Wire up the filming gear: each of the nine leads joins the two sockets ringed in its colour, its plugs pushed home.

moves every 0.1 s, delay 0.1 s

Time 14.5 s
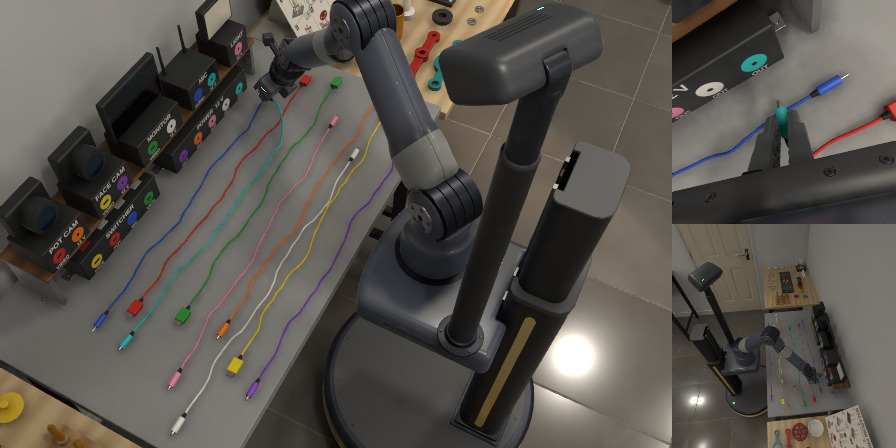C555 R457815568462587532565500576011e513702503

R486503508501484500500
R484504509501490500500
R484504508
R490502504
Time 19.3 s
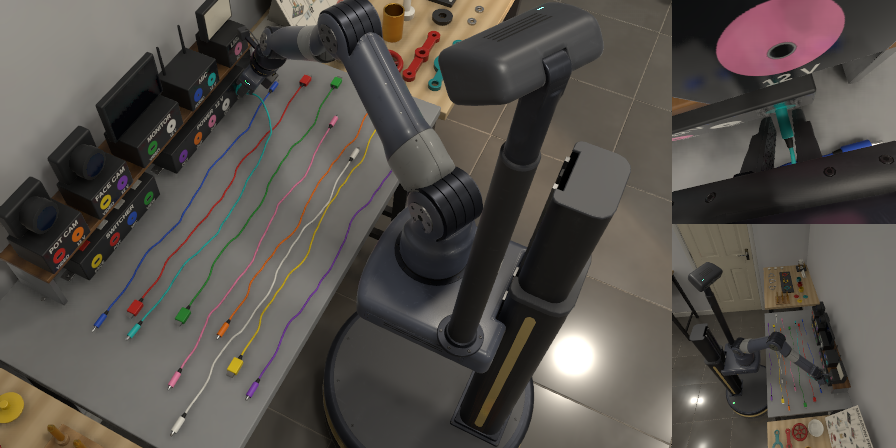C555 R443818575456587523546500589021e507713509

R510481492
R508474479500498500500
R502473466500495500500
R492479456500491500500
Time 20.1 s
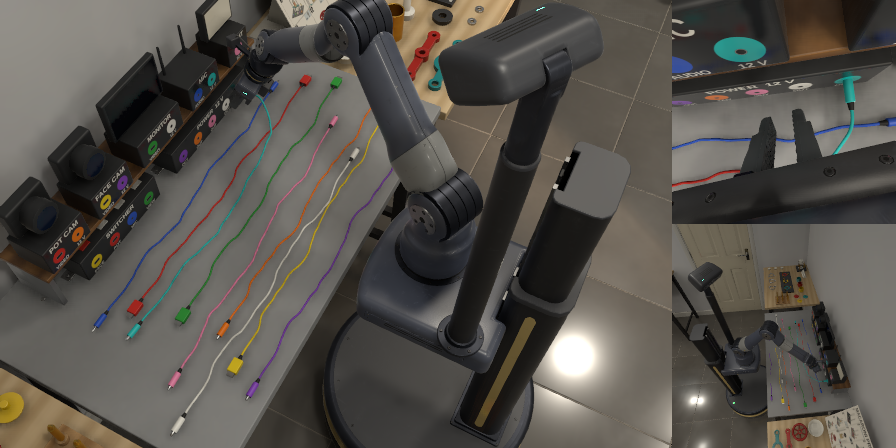C555 R441805553452587516531500595021e510698495

R478497449500483500500
R478498449499483500500
R478497449499483500500
R478497449500483500500
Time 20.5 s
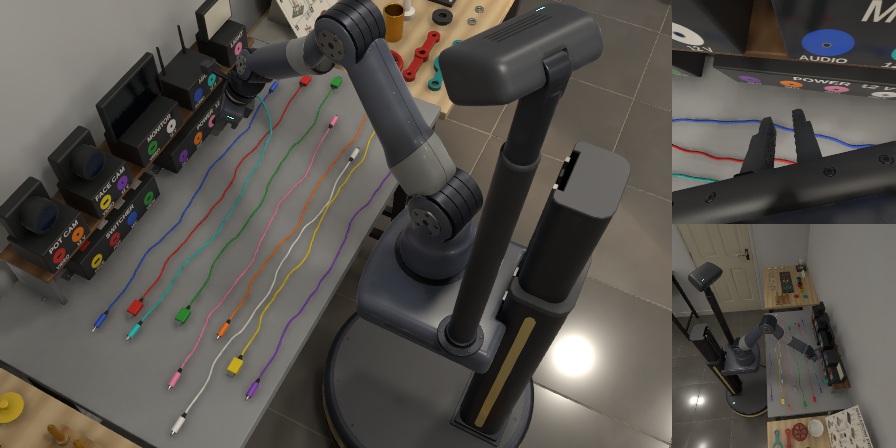C555 R430803528450587502503500600021e507695487

R479498450500484500500
R479499449499484500500
R479499449499483501500
R479499450500483501500
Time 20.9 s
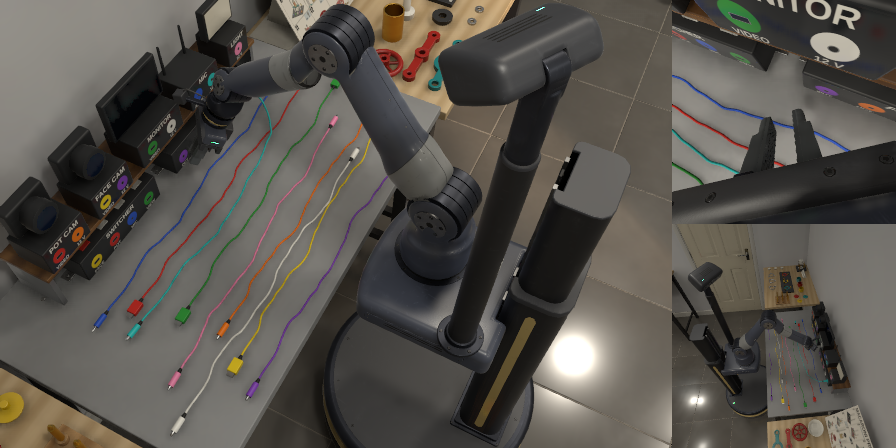C555 R420803506452587489478500598021e502695479

R478499450500483500500
R478500450500484500500
R479500450499484500500
R479501450499483500500
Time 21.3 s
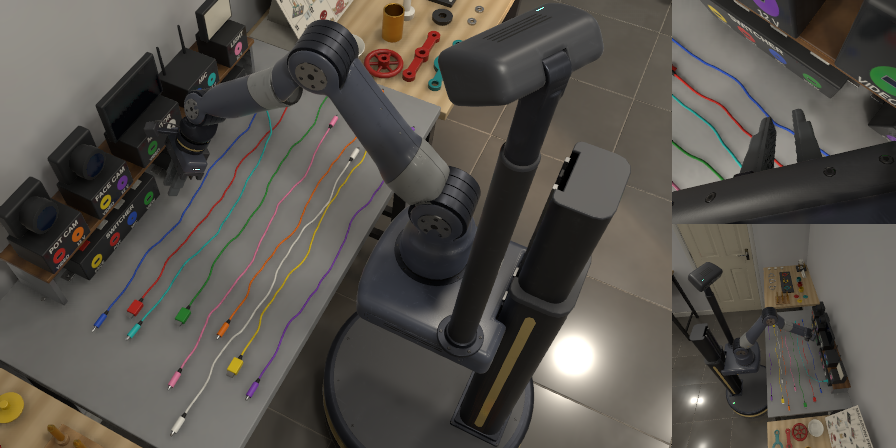C555 R410803484456587478454500589021e495697472

R479502450500483501500
R479502450500484501500
R479503451499484500500
R479504451499484500500
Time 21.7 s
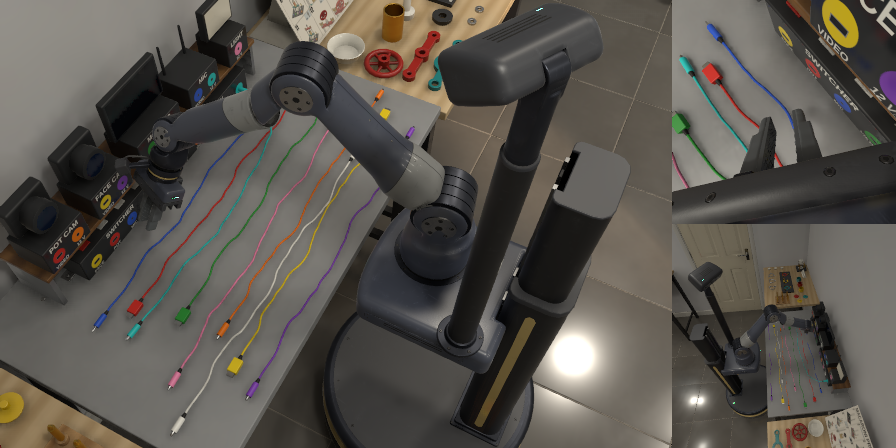C555 R400804461463587467434500575021e488702464

R480505452500484501500
R480506452500484501500
R480506451499484500500
R480507452499487500500
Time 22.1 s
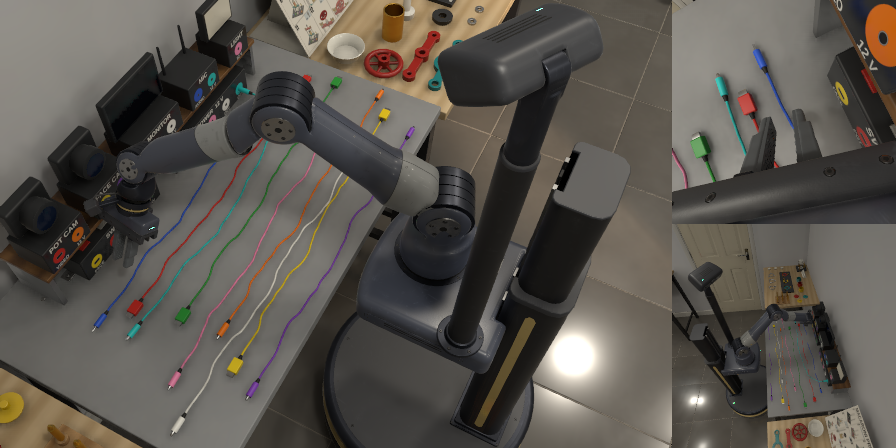C555 R391807440472587459417500556021e479711456

R481508455500491501500
R486511465500495501500
R491513477
R496509489
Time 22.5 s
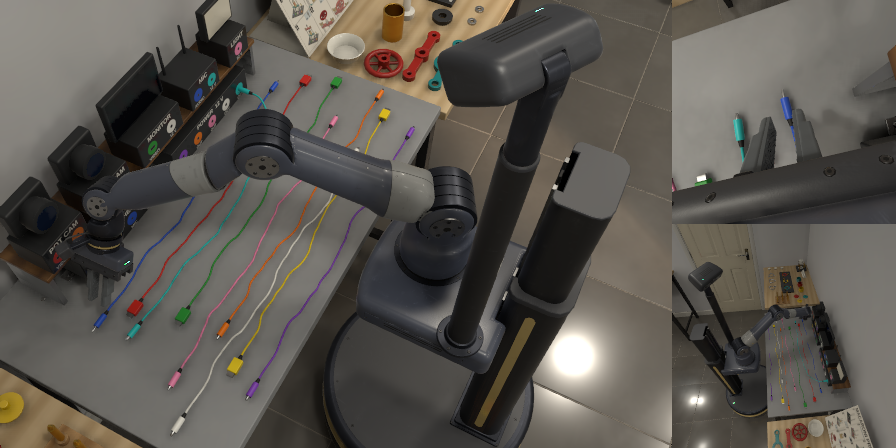C555 R382811421479587455410500543021e471723447

hold
hold
hold
hold
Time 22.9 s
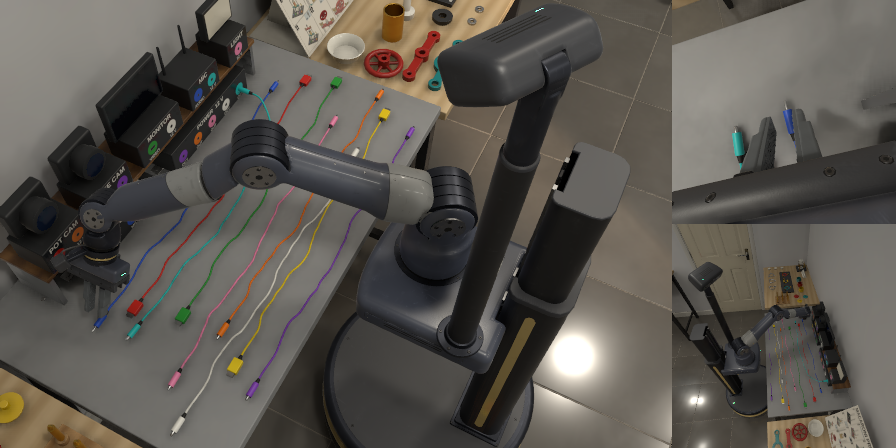C555 R381814418478587455410500543021e470726446

hold
R501499502
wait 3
R501508500
R501518500
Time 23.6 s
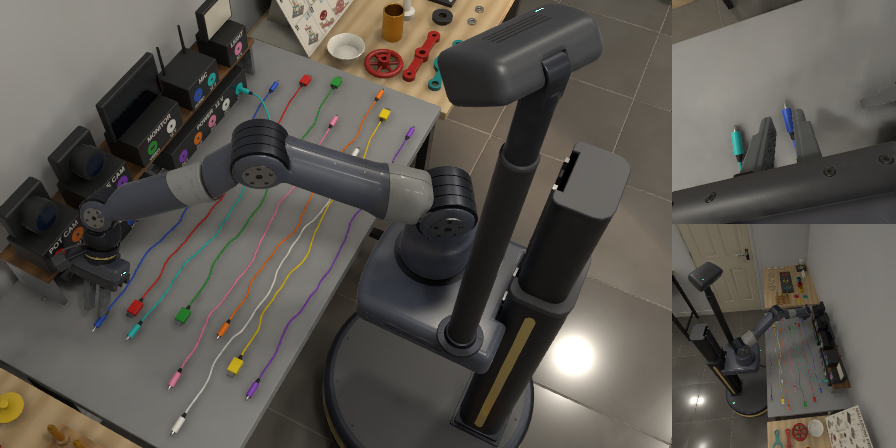C555 R381814418478587455410500543021e470726446

R500520500
R500516500
R501511500
R501507500
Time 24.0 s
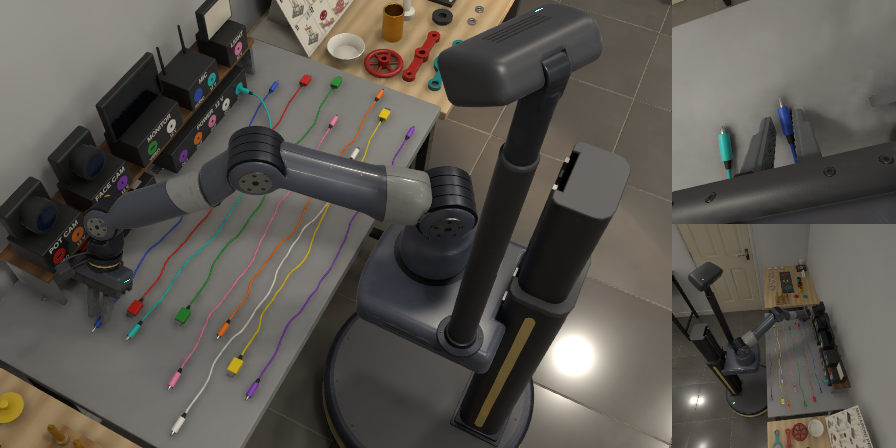C555 R380822418479587455410500543021e468731446

hold
hold
R501499501500500500479
hold
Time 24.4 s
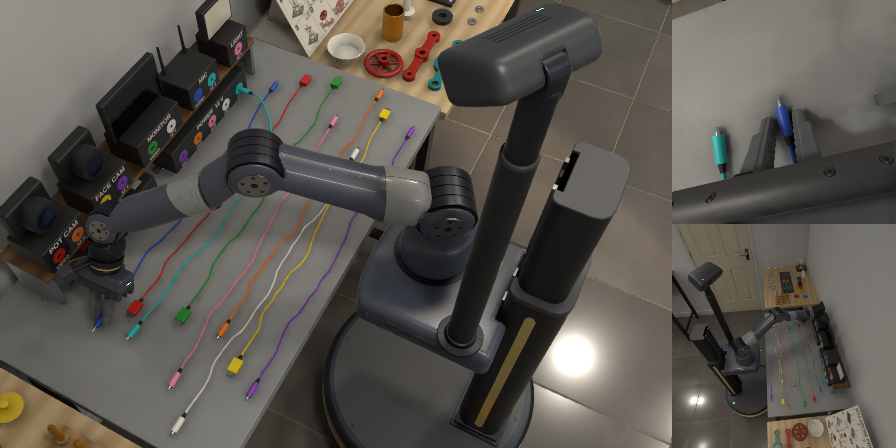C555 R380824418478587455410500543021e467732446

hold
hold
hold
hold
R502488500
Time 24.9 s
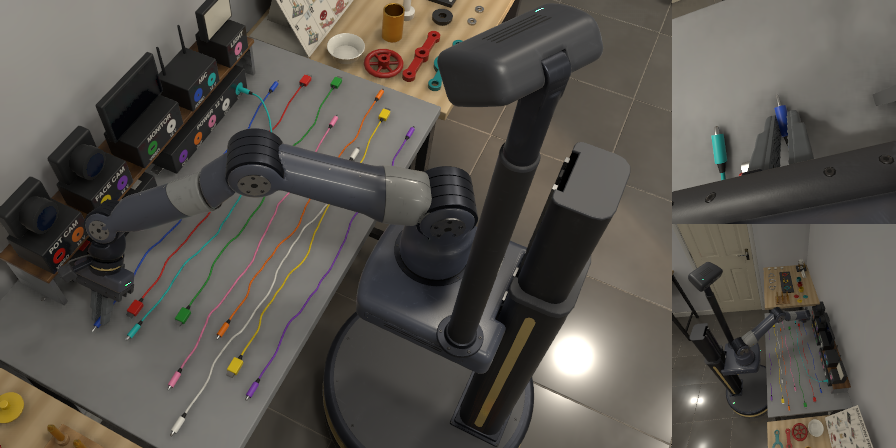C555 R380824418478587455410500543011e467732446

R502475501
R502463503500505500500
R503458505500512500500
R505460506500516500500
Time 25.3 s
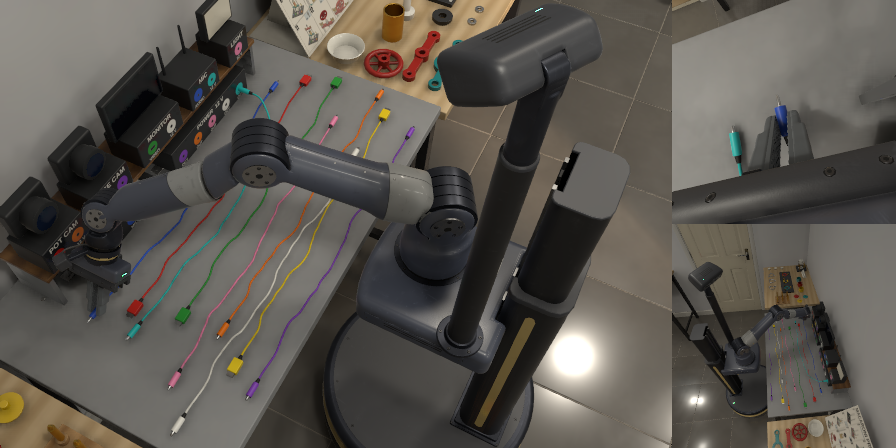C555 R381814419477587456411500546011e470726446

R505465507500517500500
R506468508500518500500
R507468511500519500500
R510472515500518500500
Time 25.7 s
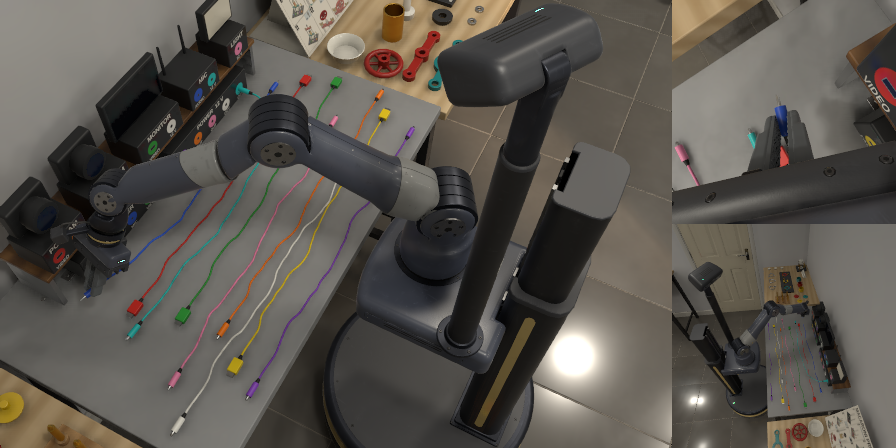C555 R383797422465587464429500570011e478711446

R513478520500518500500
R515487525500519500500
R516494528500519500500
R517501528500518500500
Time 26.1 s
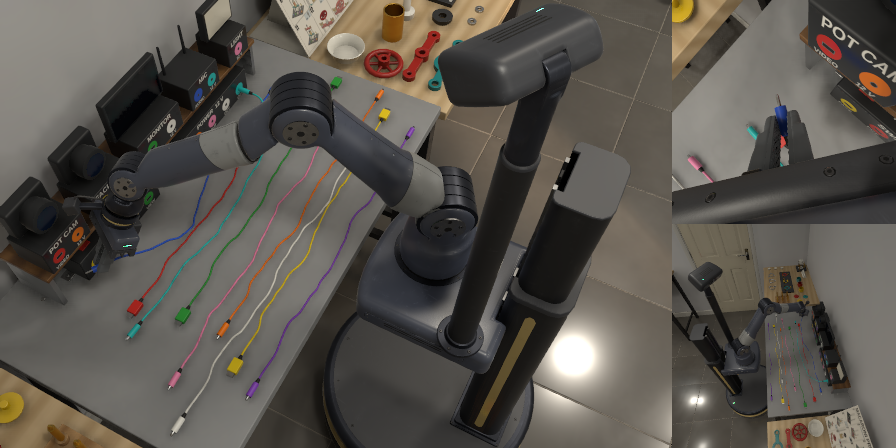C555 R388789431456586475451500587011e488700447

R518505528500518500500
R518509528500518500500
R517511528500519499500
R516512527501519499500
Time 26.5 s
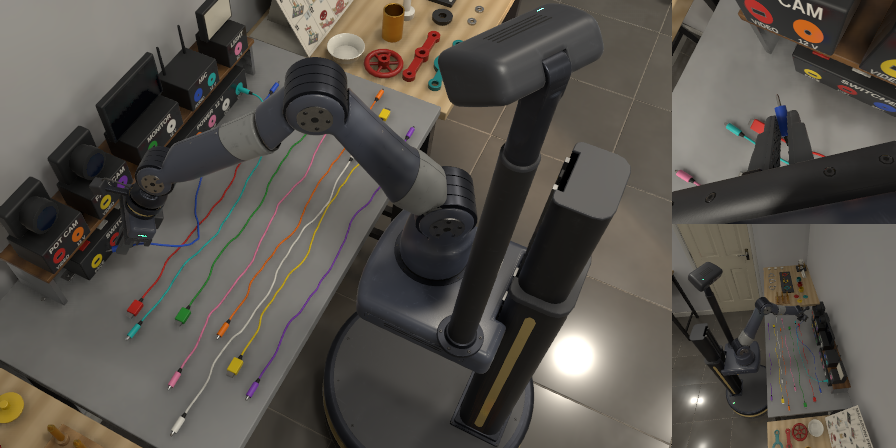C555 R395792442451586486473501596011e494695449

R516514525501518500500
R515515524500518500500
R515517524500519500500
R514520523500519500500
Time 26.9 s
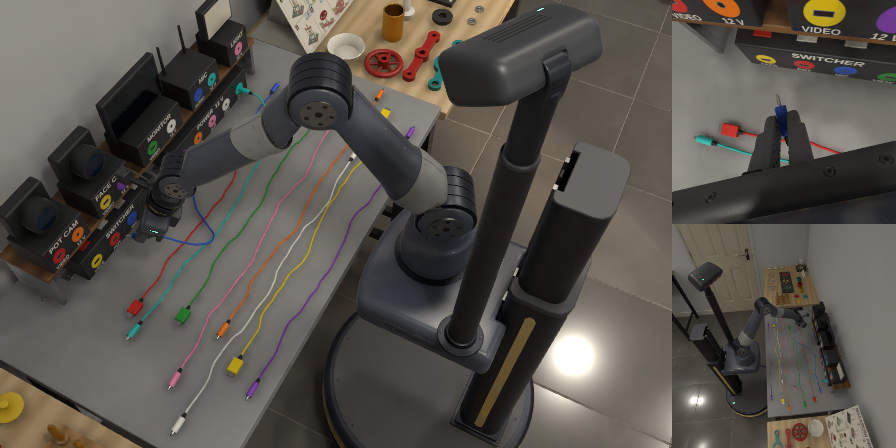C555 R402799454450587502505500600011e495694451

R513522522500519500500
R509523520500519500500
R503524521500518500500
R491522523500515500500
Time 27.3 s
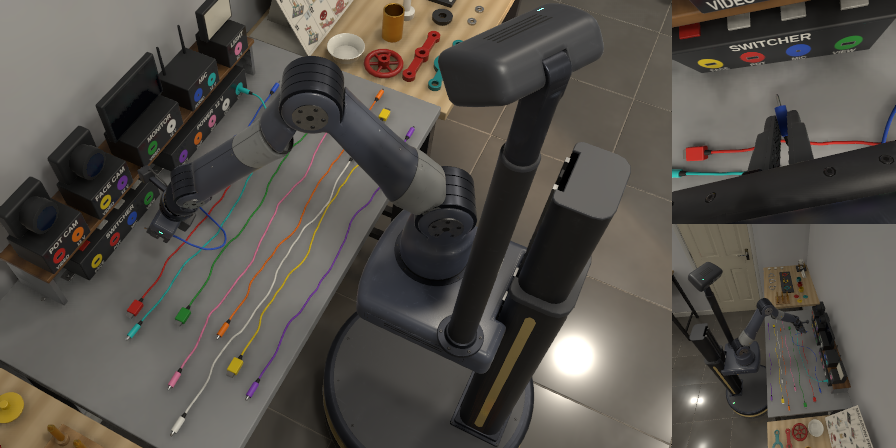C555 R406809464453587516533500594011e492696451

R482520523500512500500
R480514518
R483507512
R491502506
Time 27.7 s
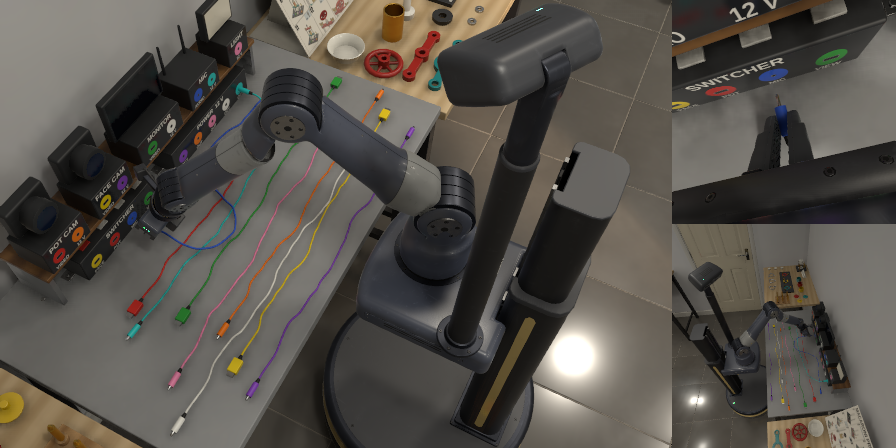C555 R398817472456587523546500589011e484705454

hold
hold
hold
hold
R501499500500501500500
